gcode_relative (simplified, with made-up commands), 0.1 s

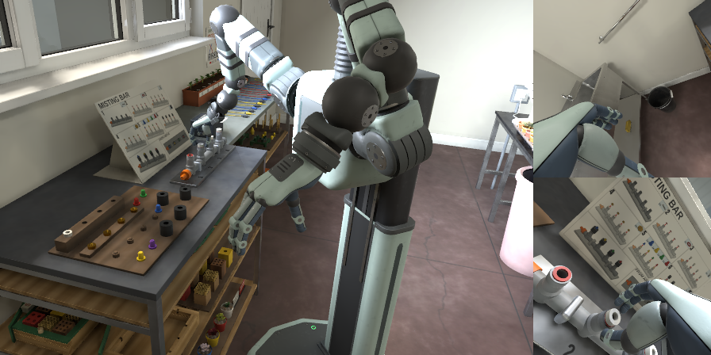R 217 -605 101, 1 -2 -100, 67 -74 2, 34, tips 13 16 104, 20 63 105, 5 62 105, -9 34 53. L 407 352 344, 0 0 -100, -100 0 0, 81, tips 13 10 103, 18 -89 104, 3 -89 105, -11 -90 102. Base. Camera 631 789 662, -40 -81 -43, -91 42 5

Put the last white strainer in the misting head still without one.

T1 G91 G1 X1.2 Y0.7 Z6.7 A0.0 B0.0 C0.0 S34.6
T1 M100 (ring) -0.5 0.1 1.1
